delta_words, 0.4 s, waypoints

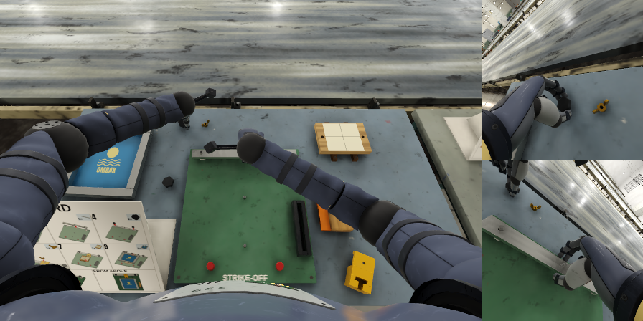R 10 657 408, -1 100 2, 1 -2 100, 35, tips 15 22 124, 24 72 125, 6 72 125, -10 40 63, -21 39 58. L -208 683 553, 0 100 0, 56 0 -83, 26, tips 16 -28 124, 24 -70 125, 6 -69 125, -10 -40 64, -21 -39 58. Base. Head 2 60. Camera 704, 0 87 50, 100 0 0

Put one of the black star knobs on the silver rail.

R right 3 up 18 near 1 ccw 1 close 1t500500500i500500500m500500500r500500503l500500500 L right 0 close 15t501480493i499511497m500512496r500500496l501500497 B500500500 E499499
